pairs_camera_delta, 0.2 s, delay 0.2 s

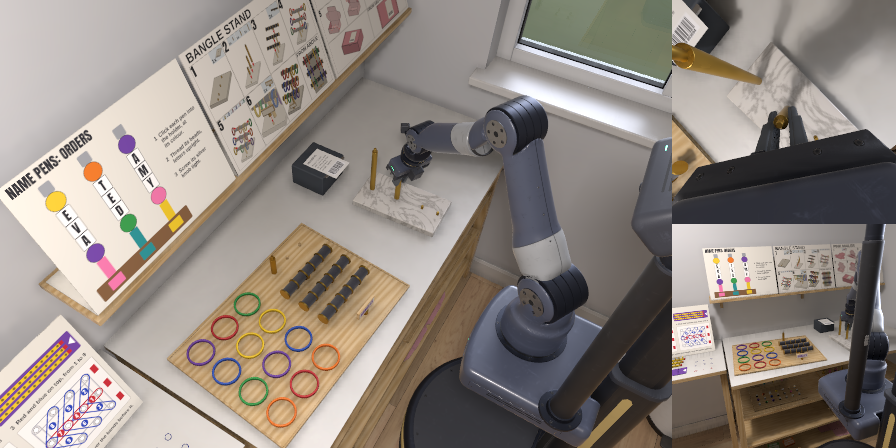R 179 -125 1632, -17 40 90, 86 -39 33, 15. Base. Camera 2078, 0 -64 -77

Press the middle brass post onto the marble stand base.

position x=+1 y=+7 z=+8 rotation rx=+0.4 ry=+0.0 rz=+0.0 grip=-15 | base forward=+0 left=+0 turn_left=+0.0
